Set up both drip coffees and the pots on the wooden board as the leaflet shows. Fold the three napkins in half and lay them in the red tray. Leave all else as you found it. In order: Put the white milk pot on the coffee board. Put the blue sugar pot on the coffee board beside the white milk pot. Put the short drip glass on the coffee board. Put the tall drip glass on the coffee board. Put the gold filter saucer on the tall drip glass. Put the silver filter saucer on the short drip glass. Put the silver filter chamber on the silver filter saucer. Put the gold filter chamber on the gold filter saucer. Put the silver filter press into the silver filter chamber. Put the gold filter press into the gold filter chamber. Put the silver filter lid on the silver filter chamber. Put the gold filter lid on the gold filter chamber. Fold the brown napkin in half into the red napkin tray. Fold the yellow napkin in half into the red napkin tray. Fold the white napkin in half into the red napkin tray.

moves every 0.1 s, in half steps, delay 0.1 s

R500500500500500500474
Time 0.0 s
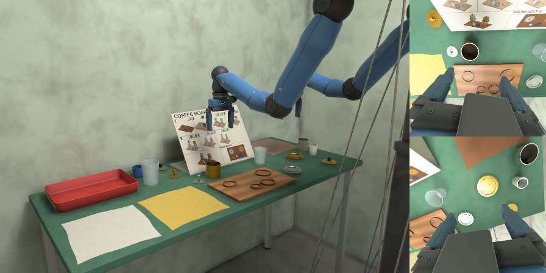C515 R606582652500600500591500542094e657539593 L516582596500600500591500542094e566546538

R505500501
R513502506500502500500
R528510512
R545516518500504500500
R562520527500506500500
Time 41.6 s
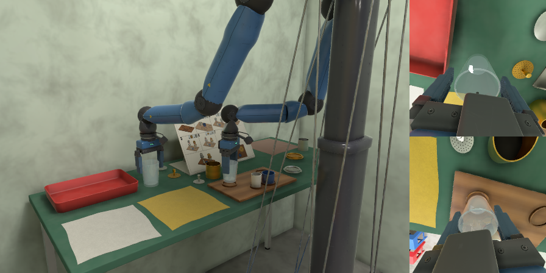C515 R524618563500600500547500588066e604549568 L441620574500600500574500567094e503541528

R499510498
R499510498
R500510500
R500510500
R500508500
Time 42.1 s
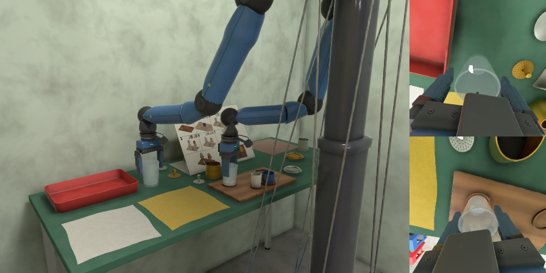C515 R524621563500600500547500588066e603549568 L441620574500600500574499567094e503541528

R500506500
R500504500
hold
hold
R500502500500498500515 L500500500500500500494
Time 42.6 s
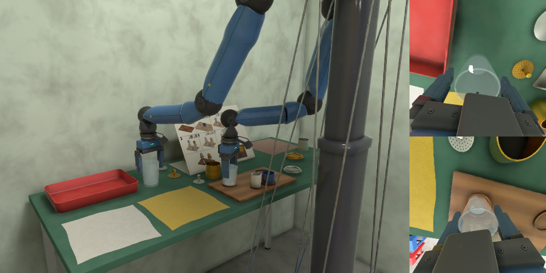C515 R524622563500600500547500588066e603549568 L441620574500600500574500567094e503541528

hold
hold
L500500500500500500494
hold
L500498500500500500494
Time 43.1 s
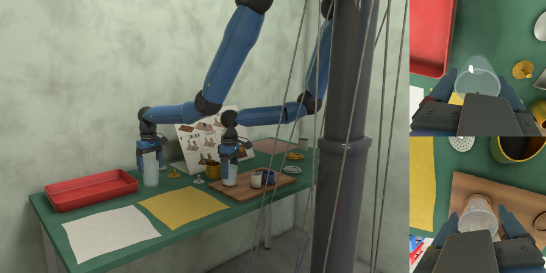C515 R524622563500600500546500589081e603549568 L441620574500600500574500567082e503541528

hold
L500498500500500500494
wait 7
L501496502
hold
hold
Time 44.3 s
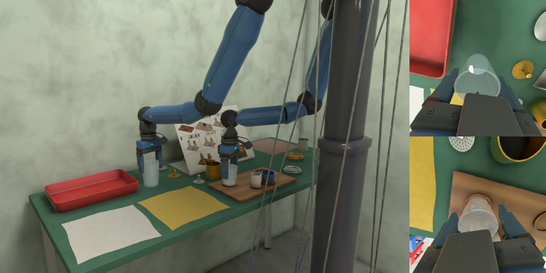C515 R524622563500600500546500589081e603549568 L441620574501600500574499567077e503541528

R502490499500502500507 L502490499501502502500
R502478499500504500500 L502478499501504502500
R502460499500504500500 L500458500500506500500
R503446501500506500500 L500438500500510500500
R507446508500508500500 L506426499500512500500
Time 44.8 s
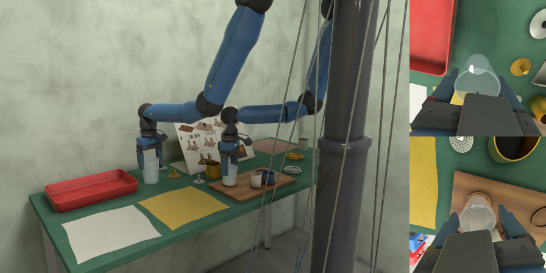C515 R524619563500600500548500588081e604549568 L441617574500600501575500566077e504542527

R513454515500508500500 L514424501500514500500
R530472531500508500500 L532436507500516500500
R544490548500510500500 L552456509499516498500
R557500562500510500500 L571478512497514499500
R562500571500512500500 L584490514500514500500
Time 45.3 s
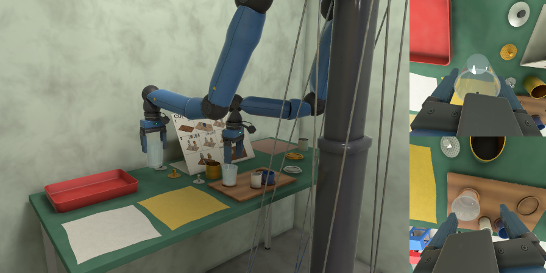C515 R529608568500600500554500584088e610550569 L446599575500600501583500556077e510544525

R565502573500512500500 L589496514500514500500
R565502573502512499500 L588498512500514500500
R565502573502512499500 L586500513500514500500
R565502573502512499500 L586500513500514500500
R565504573500512500500 L586498513499514498500
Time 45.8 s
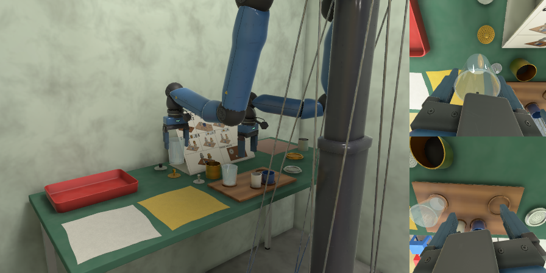C515 R546608588500600500563501577088e624551568 L469597579499600500590501544077e523549519

R564504574500512500500 L586498513501514497500
R565506573502512499500 L587498515502514499500
R567508572502510499500 L586498513500514500500
R569508571502510499500 L586498513500514500500
R569510571502512499500 L586500513499514498500
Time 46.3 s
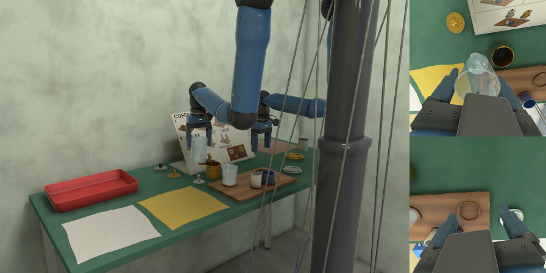C515 R565609610499600499572501569088e630550563 L495597583499600500595501530077e532550513

R569514568502512499500 L586502513499514498500
R571516567502512499500 L586502513500514500500
R573518566501512497500 L587504515502514499500
R573520566501512497500 L587504515502514499500
R573520566502512499500 L586506513499514498500
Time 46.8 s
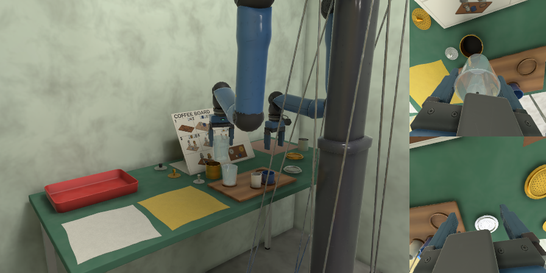C515 R584613628499600499579501561088e627551561 L519597587499600500599501517077e535551509

R574522564502512499500 L585508511499514498500
R574522564502512499500 L586508513500516500500
R571522563502512499500 L586508513500516500500
R566520559501510497500 L586510513500514500500
R560516553501508497500 L583516512501514497500
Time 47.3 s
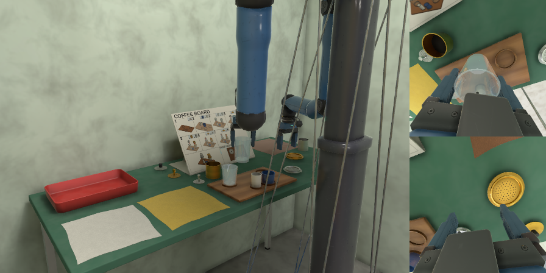C515 R604619646499600499586501551088e622551568 L543600590499600500600501503077e537551511

R547514542502508499500 L575526510501510497500
R537510532502506499500 L562534508500506500500
R524506521 L545536506
R514502513502502499500 L532532503
R507502505 L519522501
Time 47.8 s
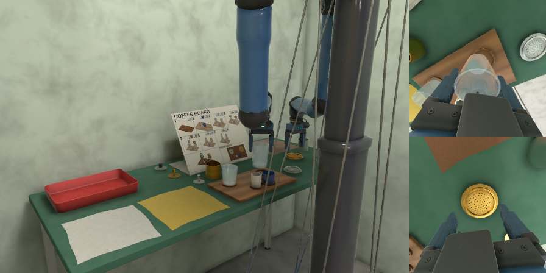C515 R616623656499600500589501546088e621551578 L560607593499600500600501494077e540550516

L510514501
hold
hold
L500498500
hold
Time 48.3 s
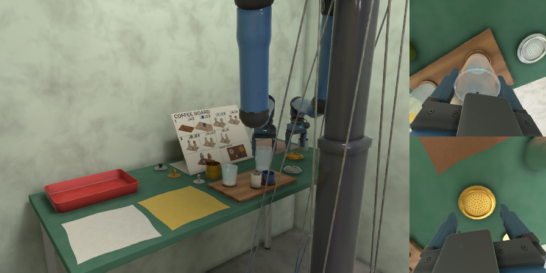C515 R617623657500600500589500545088e622550578 L564612593499600500600501495077e541550517

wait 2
L500500500
L500506500
L502510499
L502510499
L500508500
L499508498
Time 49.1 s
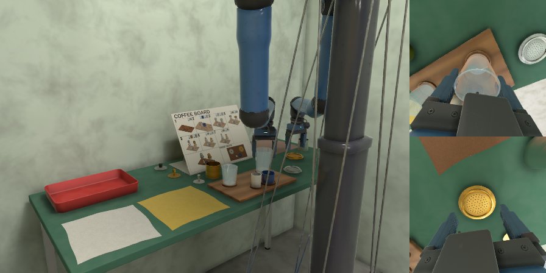C515 R617623657500600500589500545088e622551578 L564613593499600500600501495077e541550517

L499508498
L500508500
L500506500
L500504500
hold
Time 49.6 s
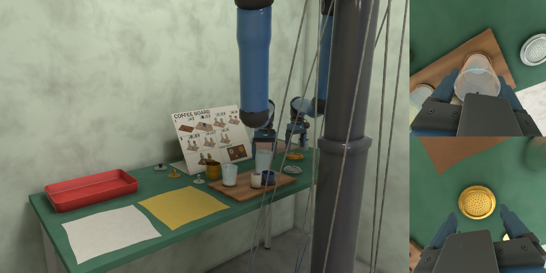C515 R617623657500600500589500545088e622550578 L564616593499600500600501495077e541550517

hold
L502500499500500500516
hold
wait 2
R500498500
hold
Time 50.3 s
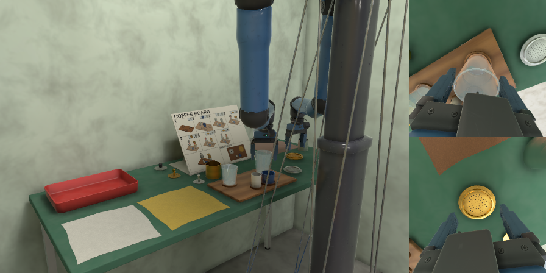C515 R617623657500600500589500545088e622550578 L564616593499600500600501495088e541550517

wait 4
L499500498
hold
hold
R500500500
R500506500 L500492500500498500500
R500512500 L500480500500496500500
R498516501 L500462500500494500500
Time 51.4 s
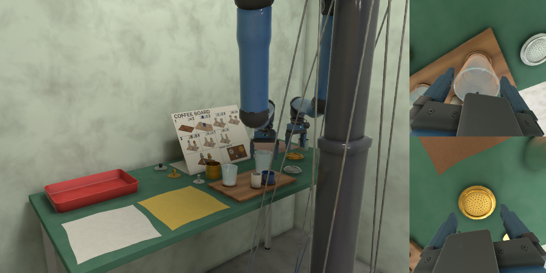C515 R617623657500600500589500545088e622550578 L564616593499600500600501495093e541550517

R497520499 L497446499500492500500
R498520501 L491444496500490500500
R500520500499500498500 L482452492500490500500
R500520500 L462472487500488500500
R498520501 L442488480500488500500
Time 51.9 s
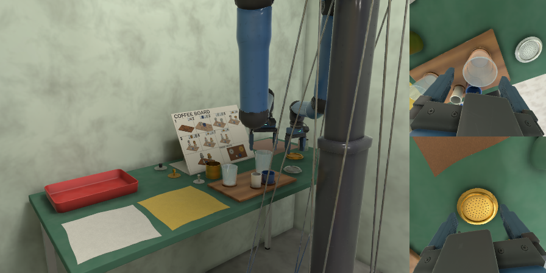C515 R617629657500600500589500545088e621550580 L562603592499600500600501503093e540550515

R498516501 L426498471500486500500
R499512498 L414500467500484500500
L408502465500484500500
L409502467500486500500
L411502466500486500500
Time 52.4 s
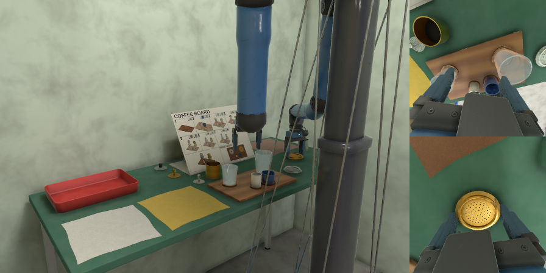C515 R616633657501600500589500545088e621550581 L542602584500600500599500517093e537551505

L411502466498484501500
L409500467499484503500
L409500467501484502500
L409502467500484500500
L408502465498484501500
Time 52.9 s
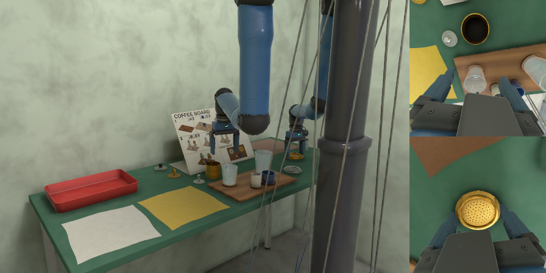C515 R616633657500600500589500545088e621550581 L517602575501600501595499531093e538551498

L407502466499484503500
L408502468499486503500
L409502467498486501500
L409502467500484500500
L408502468501484502500
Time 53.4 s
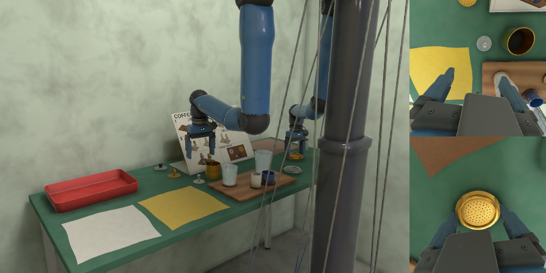C515 R616633657500600500589500545088e621550581 L492603565501600500589499545093e538551501

L409500467499484503500
L416500470498486501500
L428500475498488501500
L440500479499490503500
L453500483501492502500
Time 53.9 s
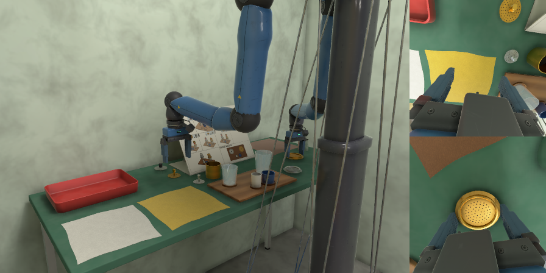C515 R616633657501600500589500545088e621550581 L471603557501600500583499556093e531551507

L471500489500496500500
L483500494498498501500
L492500498498498501500
hold
hold
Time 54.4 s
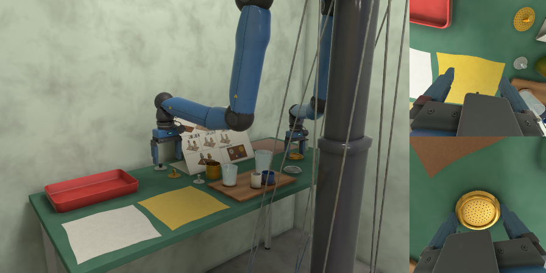C515 R616633657501600500589500545088e621550581 L462603554501600500580500560093e527550509

hold
R500500500
R500502500
R501506502
R501508502
R500506500499500503500
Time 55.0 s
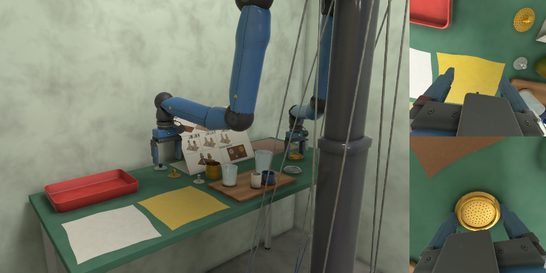C515 R617634657501600500589500545088e621550581 L462603554500600500580500560093e527550509

R500500500500500500500
hold
R500500500500500500500
hold
hold
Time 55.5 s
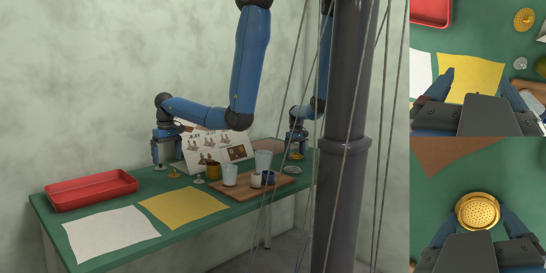C515 R617634657500600500589500545088e621550582 L462603554500600500580500560093e527550509

hold
R500500500500500500494
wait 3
R500500500500500500494
hold
hold
